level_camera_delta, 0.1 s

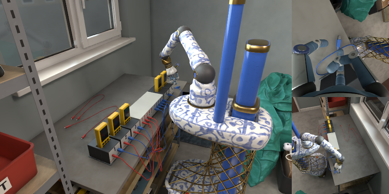R 225 688 1537, 40 92 -3, 12 -9 -99, 30, tips 0 -43 142, -18 -10 95, -4 3 144. Base. Camera 1501, -2 47 88, 100 4 0

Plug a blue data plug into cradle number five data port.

R519515494500500500499t500500500i500500500m500500500
